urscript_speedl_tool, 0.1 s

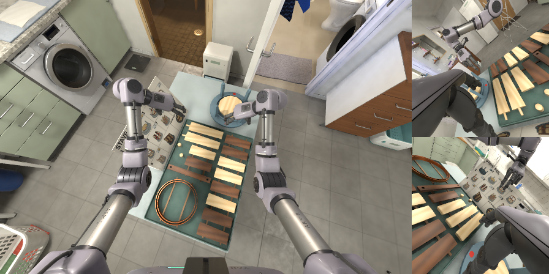R 162 679 345, -2 100 6, -100 -2 5, 96, tips 15 -12 123, 26 106 124, 5 107 125, -11 40 66, -27 38 59. L -164 617 361, 12 98 15, -99 11 6, 96, tips 15 12 123, 26 -104 125, 5 -107 125, -11 -40 66, -27 -37 60. Base. Head 0 69. Camera 856, 0 93 36, 100 0 0

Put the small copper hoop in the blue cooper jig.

speedl(in_tool([0.000, 0.000, 0.000, 0.00, 0.00, 0.00]), a=5) # right
rq_move(0) # right
set_thumb([0.000, 0.000, 0.000]) # right
set_index([0.000, 0.000, 0.000]) # right
set_middle([0.000, 0.000, 0.000]) # right
set_ring([0.000, 0.000, 0.000]) # right
set_little([0.000, 0.000, 0.000]) # right
speedl(in_tool([0.000, 0.000, 0.000, 0.00, 0.00, 0.00]), a=5) # left
rq_move(0) # left
set_thumb([0.000, 0.000, 0.000]) # left
set_index([0.000, 0.000, 0.000]) # left
set_middle([0.000, 0.000, 0.000]) # left
set_ring([0.000, 0.000, 0.000]) # left
set_little([0.000, 0.000, 0.000]) # left
set_base([-0.315, 0.004, 0.40])
set_head([0.00, 0.00])
